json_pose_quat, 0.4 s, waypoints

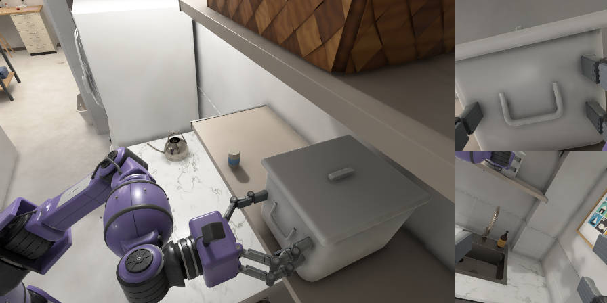R 297 -270 20, 83 55 -8, 55 -78 28, 128. L 739 303 85, 72 69 0, 69 -72 0, 118. Camera 733 18 476, -26 72 -65, 94 35 1
{"right": {"position": [0.297, -0.270, 0.020], "rotation": [0.103, -0.665, -0.311, -0.671], "gripper": 0.128}, "left": {"position": [0.739, 0.303, 0.085], "rotation": [0.265, -0.655, -0.264, -0.656], "gripper": 0.118}}

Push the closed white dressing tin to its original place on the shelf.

{"right": {"rotation": [0.103, -0.662, -0.313, -0.673]}, "left": {"position": [0.699, 0.263, 0.109], "rotation": [0.263, -0.658, -0.263, -0.655], "gripper": 0.128}}
